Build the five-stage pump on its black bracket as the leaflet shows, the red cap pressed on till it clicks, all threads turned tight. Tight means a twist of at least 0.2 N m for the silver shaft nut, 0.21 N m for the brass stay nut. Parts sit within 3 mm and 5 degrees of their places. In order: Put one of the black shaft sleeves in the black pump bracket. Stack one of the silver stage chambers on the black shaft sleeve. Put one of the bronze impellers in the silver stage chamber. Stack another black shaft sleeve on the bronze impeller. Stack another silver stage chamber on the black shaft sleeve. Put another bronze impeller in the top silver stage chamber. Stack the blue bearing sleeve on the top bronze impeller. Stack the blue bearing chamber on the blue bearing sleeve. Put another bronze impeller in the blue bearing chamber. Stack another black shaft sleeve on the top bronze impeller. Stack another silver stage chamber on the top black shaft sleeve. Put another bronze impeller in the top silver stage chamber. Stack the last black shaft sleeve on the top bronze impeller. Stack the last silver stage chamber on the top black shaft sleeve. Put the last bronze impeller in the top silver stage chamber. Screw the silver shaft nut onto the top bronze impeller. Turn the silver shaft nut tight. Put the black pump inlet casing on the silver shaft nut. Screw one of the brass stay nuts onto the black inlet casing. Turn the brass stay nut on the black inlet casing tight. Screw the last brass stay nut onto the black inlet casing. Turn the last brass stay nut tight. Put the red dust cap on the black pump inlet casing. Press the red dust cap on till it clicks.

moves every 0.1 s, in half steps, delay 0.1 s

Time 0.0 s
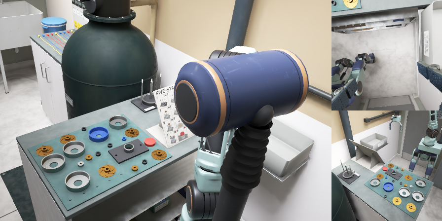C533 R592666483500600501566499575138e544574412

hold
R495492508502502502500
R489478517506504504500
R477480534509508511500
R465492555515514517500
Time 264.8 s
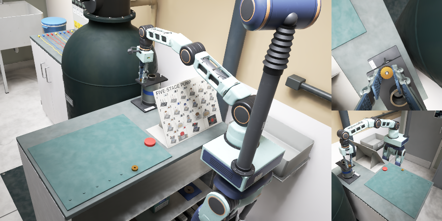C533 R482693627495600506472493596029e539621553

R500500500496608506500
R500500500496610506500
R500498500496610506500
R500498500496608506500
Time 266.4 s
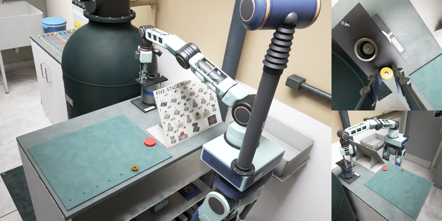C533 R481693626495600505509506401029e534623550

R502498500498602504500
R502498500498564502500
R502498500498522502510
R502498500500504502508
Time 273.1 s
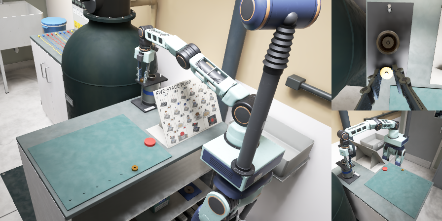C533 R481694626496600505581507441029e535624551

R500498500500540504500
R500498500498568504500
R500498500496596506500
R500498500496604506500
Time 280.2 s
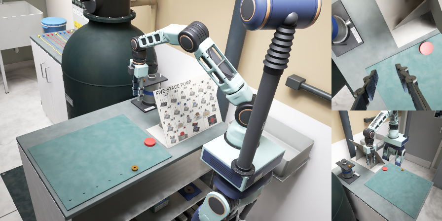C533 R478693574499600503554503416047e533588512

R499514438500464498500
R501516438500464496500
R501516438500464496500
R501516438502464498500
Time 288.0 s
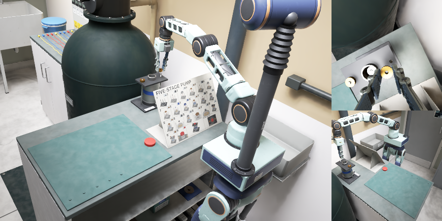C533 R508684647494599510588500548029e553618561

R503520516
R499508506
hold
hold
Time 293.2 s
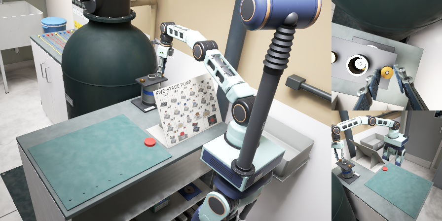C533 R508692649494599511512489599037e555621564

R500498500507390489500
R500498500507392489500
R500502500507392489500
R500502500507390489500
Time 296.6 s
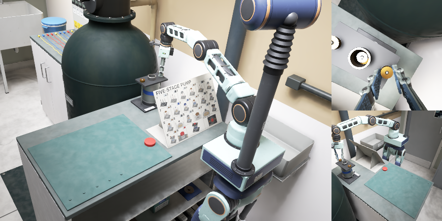C533 R508692649494599512528491595030e554620563

R500500500493608511500
R500500500493610513500
R500500500495606514500
R500500500495608512500
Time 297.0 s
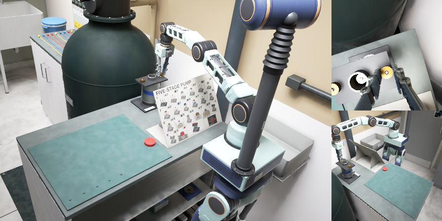C533 R509692649494599512590501544029e553620562

R500500500493610511500
R500500500493608513500
R500500502493608513500
R500500502493610513500
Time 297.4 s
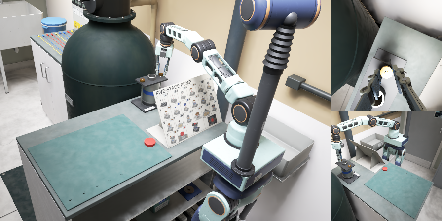C533 R508692649494599512592510463029e551622562

R500500502495608514500
R500500500495610514500
R500500500495608512500
R502500500493608511500
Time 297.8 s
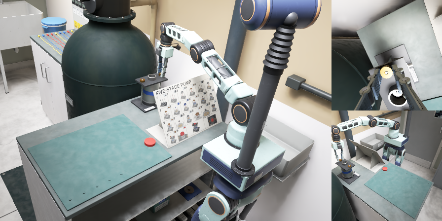C533 R508692649494599511534513407029e550621561

R502500500493610511500
R502500500493610511500
R500500500495600510500
R500498500497562506500
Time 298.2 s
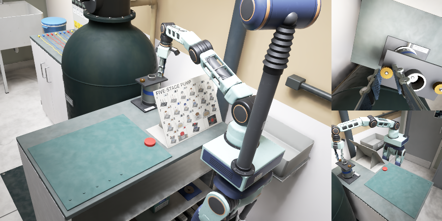C533 R508693649494599511462508408029e549622561

R500498500500522502510
R500498500500502502508
hold
R500502500500500500500
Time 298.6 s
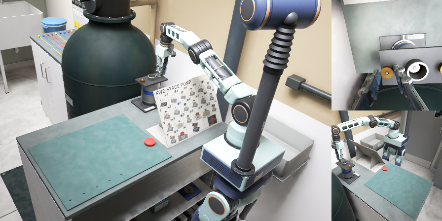C533 R508692649494599512438505422039e549621561

R500502500500492498500
R500500500503454494500
R500500500505412490500
R500500500507396489500
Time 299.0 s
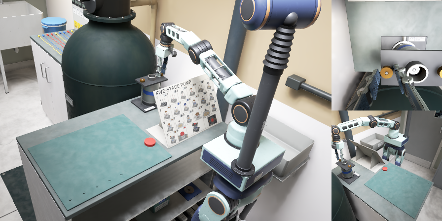C533 R508692649494599512451507413037e549622561

R500500500507392489500
R500498500507392489500
R500498500507390489500
R500500500505392488500
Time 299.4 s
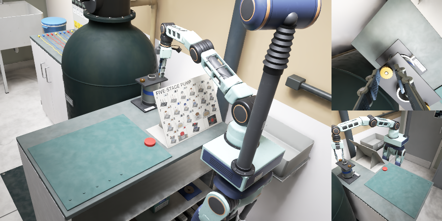C533 R508692649494599512540514409037e551620561

R500502500505392486500
R500502500507392487500
R500498500507390489500
R500498500507390489500
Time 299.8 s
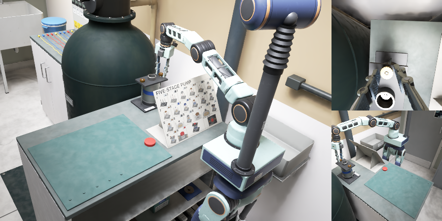C533 R508692649494599512595509469037e552621562

R500502500505392488500
R500500500505394488500
R502500500507392489500
R500498500507390489500
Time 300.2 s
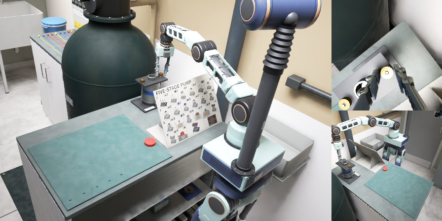C533 R508693649494599511587500549037e554621563

R500500498507392487500
R500502500507392487500
R500500500507392489500
R500500500505390488500
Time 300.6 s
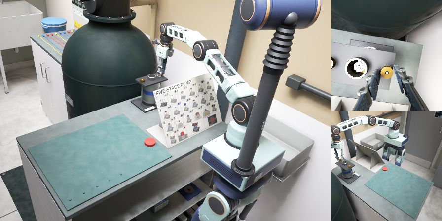C533 R508692649494599512522490597037e555620564

R500500500505392488500
R500502500507392489500
R500498500507394489500
R500498500507394489500
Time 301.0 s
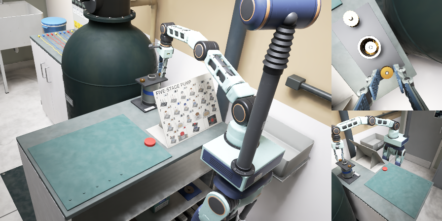C533 R509692649494599511442487581037e556621565

R498502500507390489500
R500500500507392489500
R500498500507400489500
R500500500505438492500
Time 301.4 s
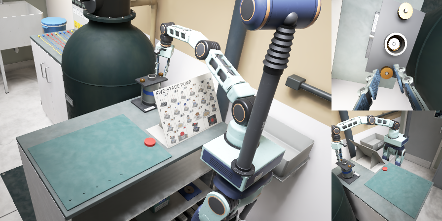C533 R509692649494599511401492512037e558621565

hold
hold
R500498500500500500488
hold
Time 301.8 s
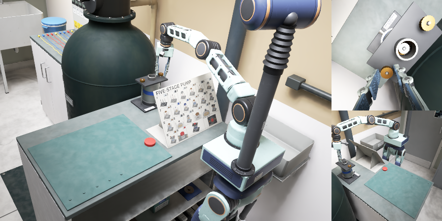C533 R508692649494599512400495493037e558621565

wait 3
R500502500500500500494
hold
hold
R500502500497546506500
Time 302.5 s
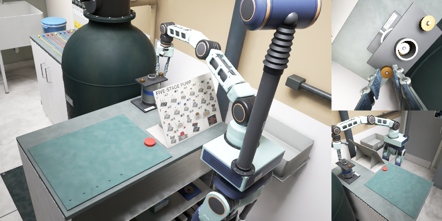C533 R509692649494599512400495493029e558621565

R500502500493594511500
R500502500493608513500
R500502500493606511500
R500500502493610511500
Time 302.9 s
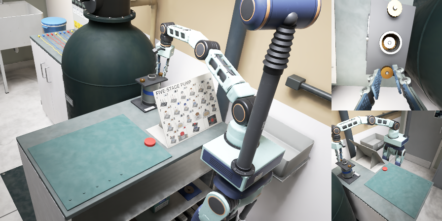C533 R508692649494599511424488563030e556621565

R500500502495610514500
R500500500495612514500
R500500500495610512500
R500502500493610511500
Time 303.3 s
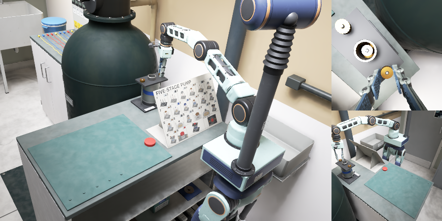C533 R508692649494599512498488599030e555621564

R500502500493608511500
R500502500493608513500
R500502500493610511500
R500500500493610511500
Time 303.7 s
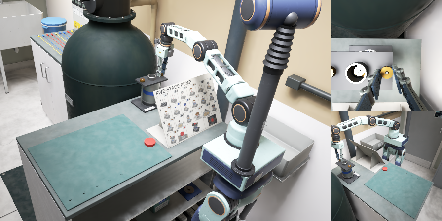C533 R508692649494599511572496569030e554621563

R500500500493608511500
R500500500495608514500
R500500500495608514500
R500500500493610513500
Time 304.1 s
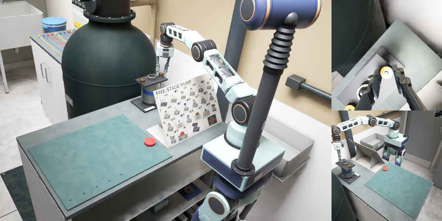C533 R508693649494599512600507494030e552620562

R500500500493610513500
R500500500493608513500
R500500502493608513500
R500500502493608511500
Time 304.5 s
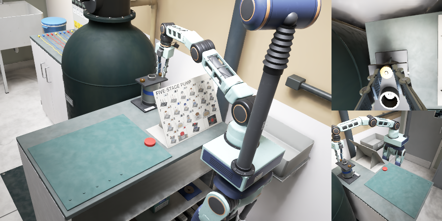C533 R508693649494599511561513421029e551622562

R500500502495608512500
R500500500495610512500
R502500500495608512500
R502500500493608511500
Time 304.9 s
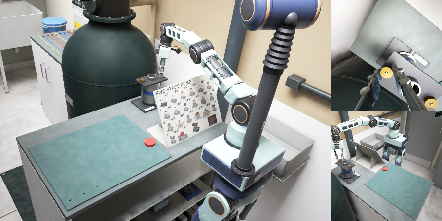C533 R508693649494599512483510402029e550621561

R500500500493602511500
R500498500497562506500
R500498500500522502510
R500498500500504500508
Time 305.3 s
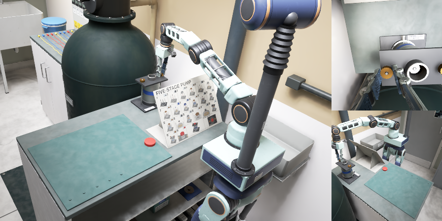C533 R508693649494599512438505422031e549622561

hold
R500502500
R500502500500492500500
R500500500503454494500
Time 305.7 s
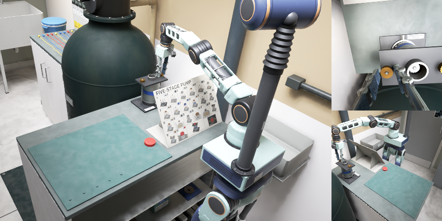C533 R508693649494599511440505420037e549622561

R502500500505412490500
R500502500507394489500
R500500500507394489500
R498498500507392489500
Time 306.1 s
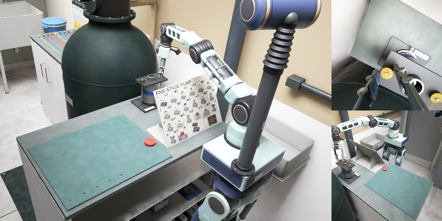C533 R508693649494599512510512401037e550621561

R500498500507392489500
R500500500507392489500
R500500500505392488500e502508502
R500500500505390486500
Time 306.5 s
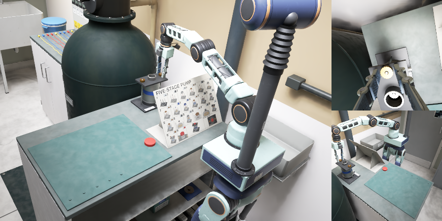C533 R508693649494599512580512441037e551621562

R500500500507392487500
R500500500507390489500
R500500500507392489500
R500500500507394489500
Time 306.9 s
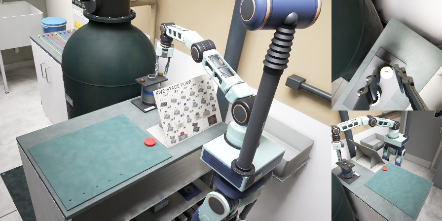C533 R508693649494599512599505510037e552621562

R500500498505390486500
R500500500505392486500
R500502500507390489500
R500500500507392489500
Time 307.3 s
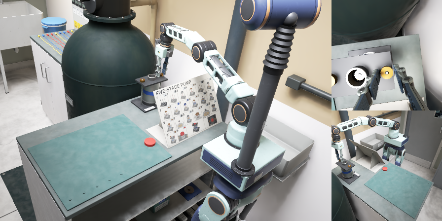C533 R508693649494599512551493586037e554620563

R500498500507392489500
R500502500505392488500
R502500500507392487500
R500500500507392487500
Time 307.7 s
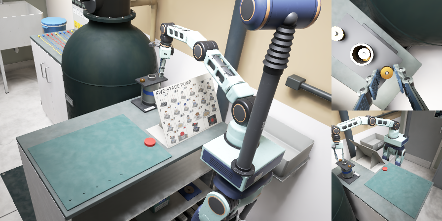C533 R509693649494599512470487594037e555620564

R498498500507392489500
R500502500505390488500
R500498500507390489500
R500500500507390489500
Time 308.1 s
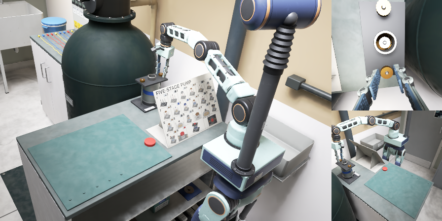C533 R508693649494599511409489541037e556621565

R500498500507400489500
R500500500505438492500
R500500500
hold
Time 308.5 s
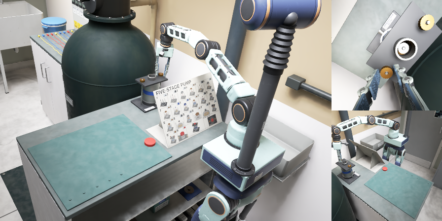C533 R508693649494599512400495493037e557620565

R500500500500500500488
hold
hold
hold
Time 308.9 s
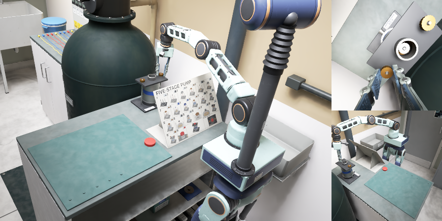C533 R508693649494599512400495493030e557620565

hold
R500500500500500500493
R500500500500500500504
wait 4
R500500500496546506500
